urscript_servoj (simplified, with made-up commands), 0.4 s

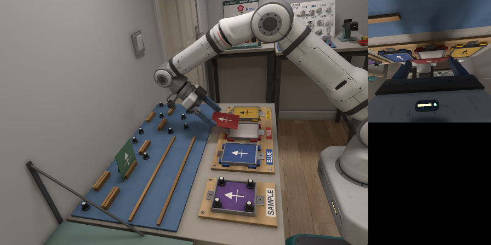R joints 11 40 80 -5 105 -7, 518 -110 79, -70 4 -71, -6 -100 0, 95. Torso joints 415. Base. Camera 403 676 506, 25 -84 -48, -97 -21 -13
servoj([0.1925, 0.6943, 1.3941, -0.0934, 1.8275, -0.1212])
rq_move(34)
set_torso([0.415])
set_base([0.000, 0.000, 0.0000])

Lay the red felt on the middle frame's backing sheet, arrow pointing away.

servoj([0.2015, 0.7010, 1.4087, -0.1045, 1.8257, -0.1267])
rq_move(40)
set_base([0.000, 0.000, -0.0003])
